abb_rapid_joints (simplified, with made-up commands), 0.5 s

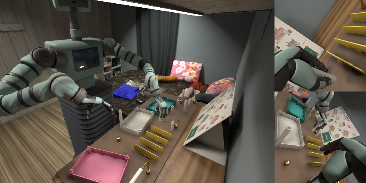R joints 27 63 -19 123 98 -77 17, 421 -212 1020, 5 7 -100, 61 78 9, 81, tips 13 -10 103, 18 89 104, 3 90 105. L joints 59 33 -59 81 57 -70 65, 583 82 903, 1 0 -100, -96 27 -1, 10, tips 12 -25 105, 18 -47 106, 3 -50 105. Torso joints 309. Base. Camera 852 -509 1374, -53 72 -44, 81 59 -2
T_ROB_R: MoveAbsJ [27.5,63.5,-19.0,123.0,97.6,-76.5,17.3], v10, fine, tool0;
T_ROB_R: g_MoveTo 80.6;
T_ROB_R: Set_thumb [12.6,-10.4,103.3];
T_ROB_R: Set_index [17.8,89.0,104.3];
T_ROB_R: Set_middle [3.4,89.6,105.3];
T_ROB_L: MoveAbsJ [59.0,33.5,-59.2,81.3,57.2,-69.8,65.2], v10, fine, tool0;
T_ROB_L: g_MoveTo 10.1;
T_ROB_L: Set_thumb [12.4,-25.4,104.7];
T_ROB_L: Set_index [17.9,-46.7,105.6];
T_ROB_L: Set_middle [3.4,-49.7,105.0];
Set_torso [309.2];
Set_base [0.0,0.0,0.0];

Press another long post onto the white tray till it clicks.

T_ROB_R: MoveAbsJ [27.5,63.5,-19.0,123.0,97.7,-76.6,17.4], v10, fine, tool0;
T_ROB_L: MoveAbsJ [62.2,27.5,-63.2,86.9,60.5,-70.4,59.2], v300, fine, tool0;
T_ROB_L: g_MoveTo 0.0;
T_ROB_L: Set_thumb [14.3,-39.6,100.5];
T_ROB_L: Set_index [16.7,-37.5,102.1];
T_ROB_L: Set_middle [3.8,-45.3,103.1];
Set_base [0.0,0.1,0.0];
